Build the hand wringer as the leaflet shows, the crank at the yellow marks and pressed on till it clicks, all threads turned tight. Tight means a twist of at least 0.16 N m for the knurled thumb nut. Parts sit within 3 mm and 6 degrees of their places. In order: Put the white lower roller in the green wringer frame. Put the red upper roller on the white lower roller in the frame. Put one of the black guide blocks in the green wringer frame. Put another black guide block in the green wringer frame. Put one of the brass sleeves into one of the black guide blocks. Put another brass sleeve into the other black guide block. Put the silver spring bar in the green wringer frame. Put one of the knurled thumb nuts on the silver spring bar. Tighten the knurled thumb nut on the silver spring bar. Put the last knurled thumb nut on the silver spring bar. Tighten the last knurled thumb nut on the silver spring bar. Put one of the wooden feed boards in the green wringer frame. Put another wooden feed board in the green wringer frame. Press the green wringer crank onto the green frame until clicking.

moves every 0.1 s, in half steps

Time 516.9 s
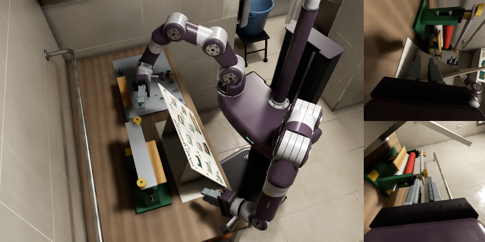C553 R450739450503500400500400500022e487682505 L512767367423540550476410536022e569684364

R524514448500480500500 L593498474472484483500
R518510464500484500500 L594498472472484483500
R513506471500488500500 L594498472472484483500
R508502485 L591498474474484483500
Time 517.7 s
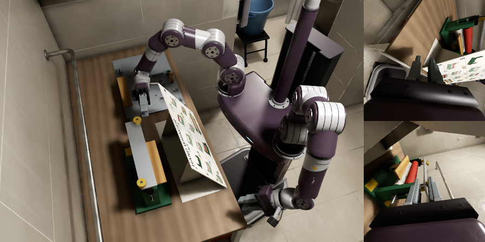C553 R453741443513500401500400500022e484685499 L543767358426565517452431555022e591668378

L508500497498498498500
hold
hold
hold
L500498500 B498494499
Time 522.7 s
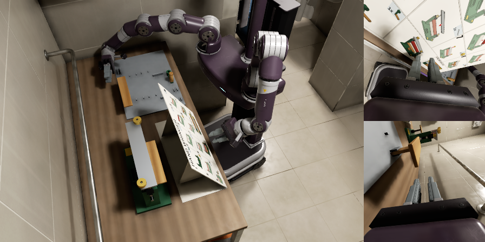C553 R398768519513499401500400501022e446728574 L521767431427566517452432556022e569668453

R497518500
R500506500
hold
hold
R502498501500502500506
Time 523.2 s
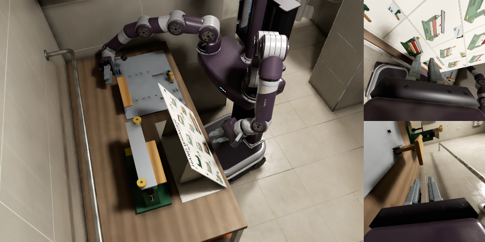C553 R398770519512499401500400501022e446730574 L521767431427566517452432556022e569668453

hold
hold
hold
R503496500
R512492504
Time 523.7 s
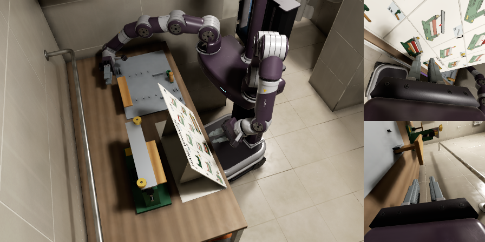C553 R398770519512499401500400501028e446730574 L521767431427566517452432556022e569668453

R524490508
R534488510
R541488508501498498500
R548492506
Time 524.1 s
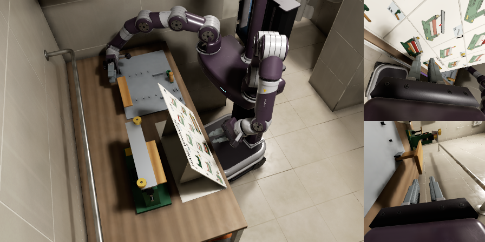C553 R404768521511500401499400500028e447722575 L521767431427566517452432556022e569668453

R551494505
R544496505
R535498503
R522500501
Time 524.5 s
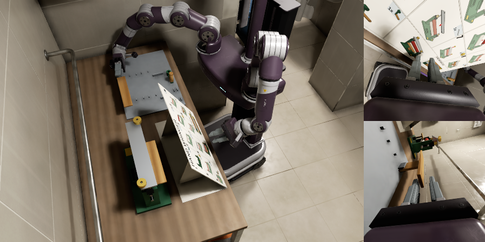C553 R412768522511500401499400500028e450716576 L521767431427566517452432556022e569668453

hold
hold
hold
R502496501500498500472
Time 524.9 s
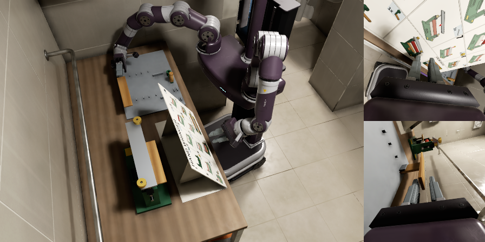C553 R413768522511500401499400500028e450715576 L521767431427566517452432556022e569668453

hold
hold
hold
R503490500
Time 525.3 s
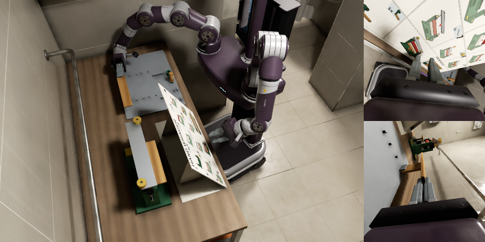C553 R413768522512500401499400500007e450715576 L521767431427566517452432556022e569668453

R503478500499500502500
R502464501
R502454501499500502500
R501454498
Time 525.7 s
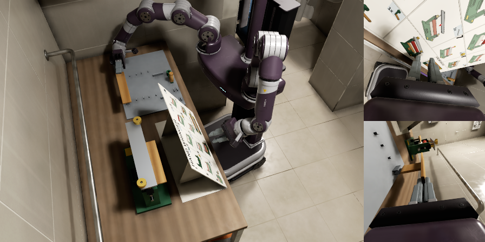C553 R413760522512500401500400500007e451710576 L521767431427566517452432556022e569668453

R500462493
R497474480500500500500
R494484468502500501500
R490496446502500504500
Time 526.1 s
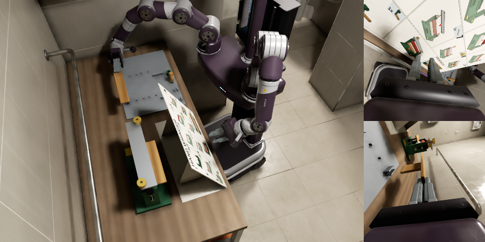C553 R412756517512501401501400499007e452706573 L521767431427566517452432556022e569668453

R486504421502500504500
R485510402502502504500
R485512395505502504500
R488510392505502504500
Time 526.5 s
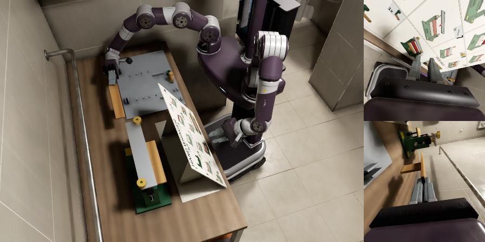C553 R409758496512504401503400496007e450708562 L521767431427566517452432556022e569668453

R491510391502502504500
R493508391502502504500
R499506390
R507502389
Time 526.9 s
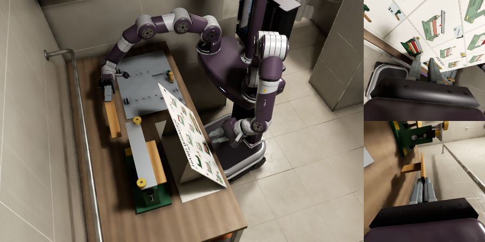C553 R408760472512506401505400495007e451712548 L521767431427566517452432556022e569668453

R515498389499502502500
R521496391497502500500
R528494394
R533492398496502499500
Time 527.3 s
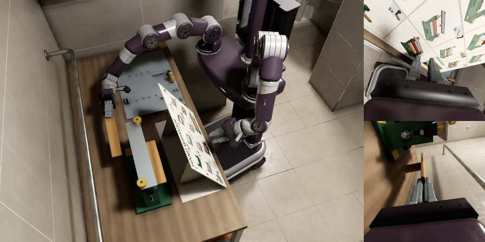C553 R413759449512505401505400496007e454716534 L521767430427566517452432556022e569668453

R536492404497502498500
R536492410497502498500
R535492419497502498500
R535492426495500496500
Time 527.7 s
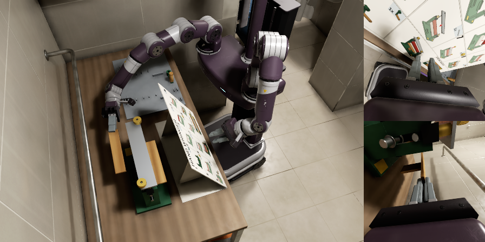C553 R420758430511503401503400498007e459718523 L521767430427566517452432556022e569668453

R536492427495500496500
R534494433
R530492443497502498500
R525494456
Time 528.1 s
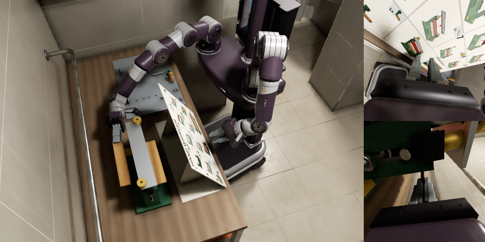C553 R427757417511501401501400499007e464722516 L521767430427566517452432556022e569668453

R520500473
R518504489498500499500
R518508499
R513506502
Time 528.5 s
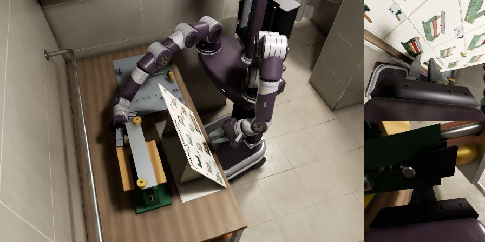C553 R430759414511500401500400500007e466723513 L521767430427566517452432556022e569668453

R508502503
hold
hold
hold
R504496505
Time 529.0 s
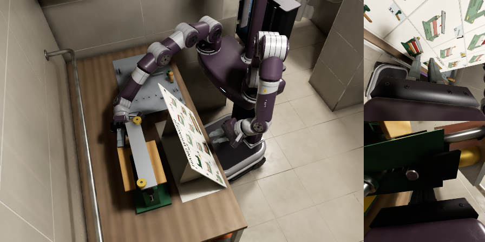C553 R431759414511500401500400500007e466723513 L521767430427566517452432556022e569668453

R510494507498498499500
R513494509496498499500
R513494512496498499500
R512494511
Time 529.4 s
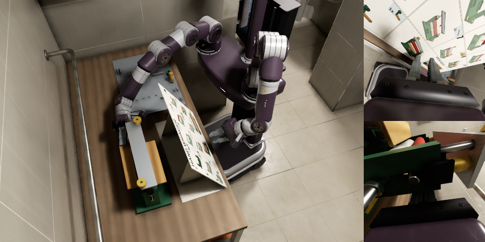C553 R433759416512498401499400502007e466721513 L521767430427566517452432556022e569668453

R510496510498498499500
R506496505
R503500502
R502504501
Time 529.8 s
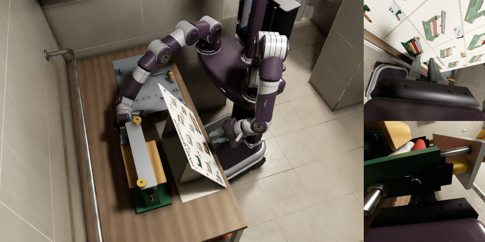C553 R434759416513498401499400502007e467720513 L521767430427566517452432556022e569668453

R500506503
R502508504
R500510503
R500514503
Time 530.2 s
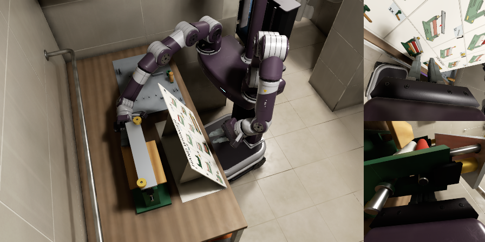C553 R434761416513498401499400502007e466722513 L521767430427566517452432556022e569668453

R500516503
R500516503
R502516504
R502512504
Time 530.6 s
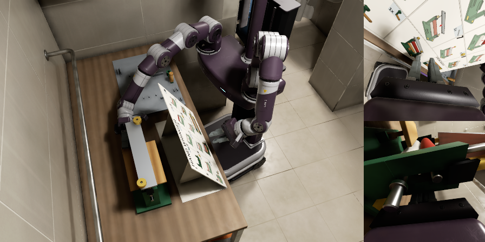C553 R434765416512498401499400502007e466725513 L521767430427566517452432556022e569668453

R502508501
R502504501
hold
hold
hold
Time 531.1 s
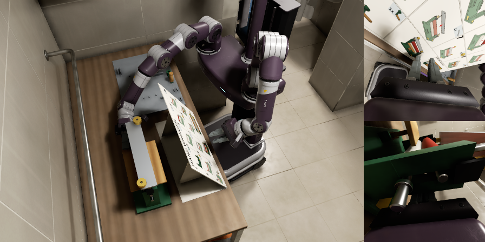C553 R434766416512498401499400502007e466727513 L521767430427566517452432556022e569668453

R500496503500500500515
hold
hold
hold
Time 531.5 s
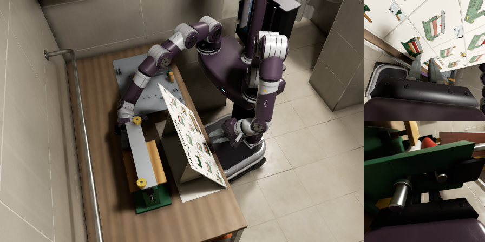C553 R434766416512498401499400502022e466727513 L521767430427566517452432556022e569668453

hold
hold
R501498516
R500500530
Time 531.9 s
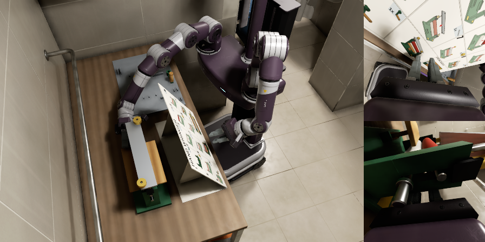C553 R434766418512498401499400502022e466726513 L521767430427566517452432556022e569668453

R498498540
R496498546
R494498548
R496498546500498500500
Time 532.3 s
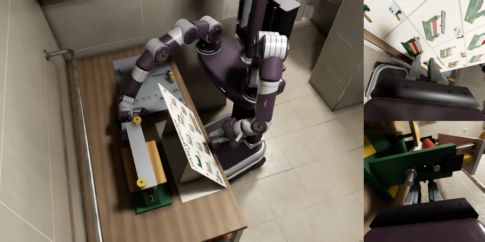C553 R433767427512498401499400502022e464721517 L521767430427566517452432556022e569668453

R496498546
R496490546
R498474543
R500456540
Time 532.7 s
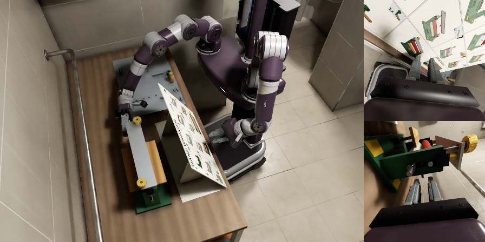C553 R432763436512498401499400502022e462716522 L521767430427566517452432556022e569668453

R504428538
R510404534
R520392520
R528388506
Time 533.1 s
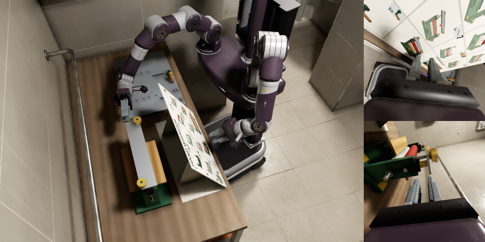C553 R434744442512498401499400502022e466699527 L521767431427566517452432556022e569668453

R534392495
R533400492
R529414494
R526424495
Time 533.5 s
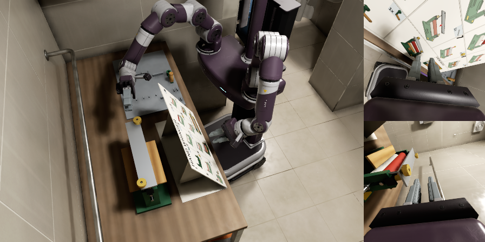C553 R441725440512498401499400502022e474684530 L521767430427566517452432556022e569668453

R525424493
R525424493
R522434497
R517452497
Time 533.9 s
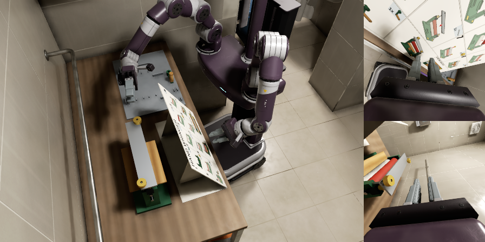C553 R446711439513498401499400502022e481675533 L521767430427566517452432556022e569668453

R509474502
R503490502
hold
hold
hold
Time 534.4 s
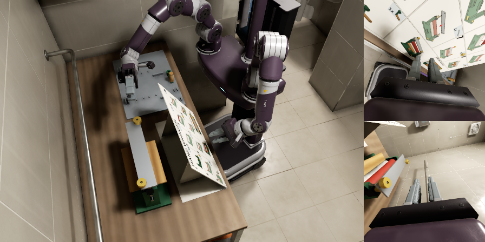C553 R446709439513498401499400502022e483673533 L521767430427566517452432556022e569668453

B502507500
B505518500
R504500495500502500500 B509531501
B512542501
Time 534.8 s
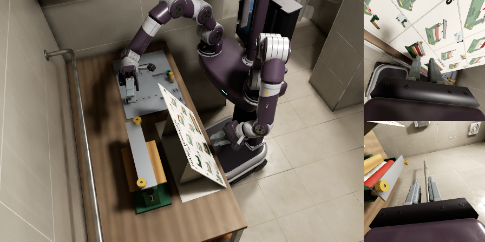C553 R448709433513497401499400503022e485673526 L523766424427566517452433556022e571668446

B514552501
R501500498 B516559502
B517561502
R502498501 B518562502
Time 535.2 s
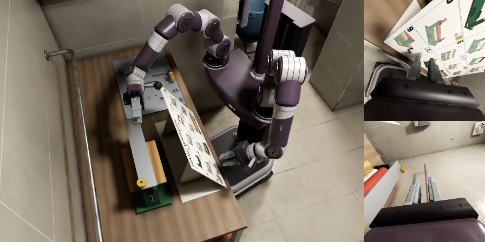C553 R455709407513498401499400502022e492673502 L530767400427566517452432555022e578668422

B517559501
B516554501
B513546501
B510535501
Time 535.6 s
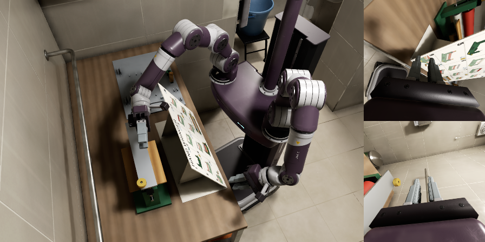C553 R462709383513498401499400502022e498673479 L537767376427566517452432555022e585668400

B506523501
hold
hold
hold
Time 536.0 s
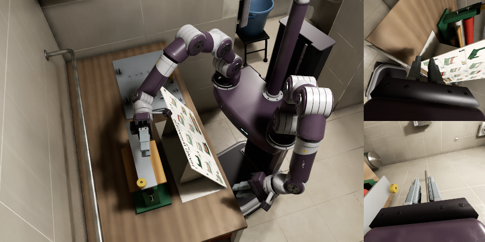C553 R464709378513498401499400502022e500673474 L539767371427566517451432555022e587668394

hold
hold
hold
hold
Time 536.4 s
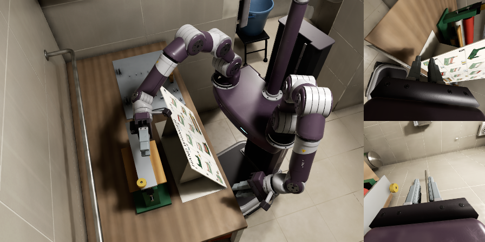C553 R464709378513498401499400502022e500673473 L539767371427566517451432555022e587668394

hold
hold
hold
hold
E491502
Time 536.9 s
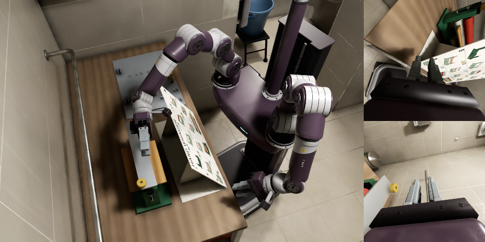C553 R464709378513498401499400502022e500673473 L539767371427566517451432555022e587668394

E467505
E434510
E407514
E396516
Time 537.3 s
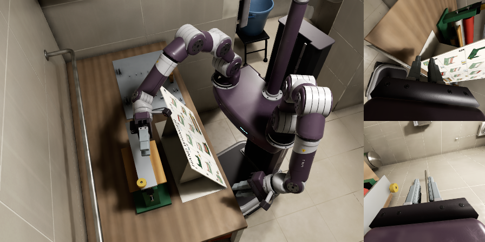C553 R464709378513498401499400502022e500673473 L539767371427566517451432555022e587668394

E408514
E438509
hold
hold
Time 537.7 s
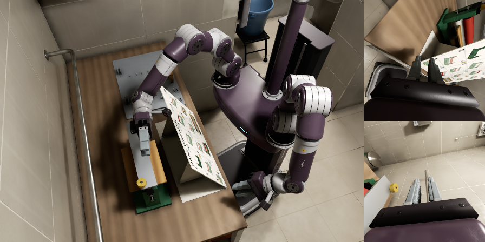C553 R464709378513498401499400502022e500673473 L539767371427566516451432555022e587668394

hold
hold
hold
hold
R501484512500500500518
